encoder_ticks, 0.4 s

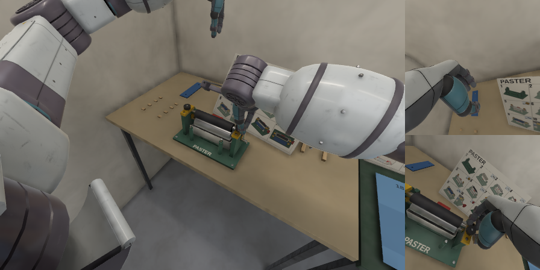R joints 117 3 -89 105 50 -90 89, 606 288 953, 0 1 -100, 97 23 0, 13, tips 5 41 149, 35 76 155, 8 74 153. L joints 131 71 -81 90 64 -87 51, 776 591 1169, 0 0 -100, -82 -57 0, 43, tips 22 -26 153, 34 -90 154, 9 -89 154. Torso joints 396. Base. Head 47 45. Camera 205 59 1349, 48 52 -71, 73 -69 0
3375,2080,1030,3246,2615,1022,3056,13,5,41,149,35,76,155,8,74,153,3542,2853,1131,3071,2779,1059,2623,43,22,-26,153,34,-90,154,9,-89,154,396,0,0,2048,2580,2560

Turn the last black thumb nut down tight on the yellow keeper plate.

3375,2077,1031,3244,2618,1021,3054,38,17,25,153,35,89,154,8,88,154,3542,2853,1131,3070,2779,1059,2623,42,22,-27,153,33,-90,154,9,-89,155,396,0,0,2048,2579,2560
